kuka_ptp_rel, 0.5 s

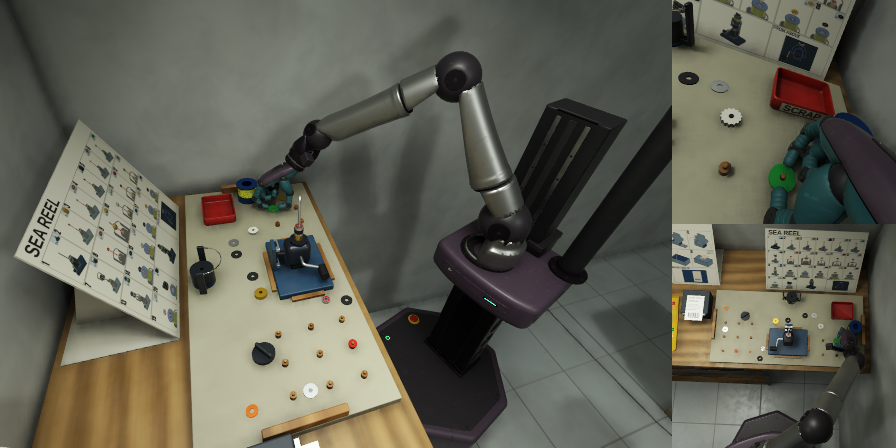R joints 71 37 15 88 36 32 -49, 437 -439 883, 15 21 -97, 83 -56 0, 13, tips 18 26 107, 18 65 108, 6 43 68, -10 40 60, -21 39 55. Torso joints 576. Base. Camera 809 232 1484, -52 -57 -64, -79 61 9

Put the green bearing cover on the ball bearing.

PTP_REL {A1 -3.12, A2 -7.00, A3 -1.91, A4 1.07, A5 -2.17, A6 3.89, A7 6.30}
GRIP(0.0)
SET_middle({middle_x 0.0, middle_y 0.5, middle_z -1.0})
SET_ring({ring_x -0.4, ring_y 1.2, ring_z -0.9})
SET_little({little_x 0.0, little_y 1.0, little_z -0.9})
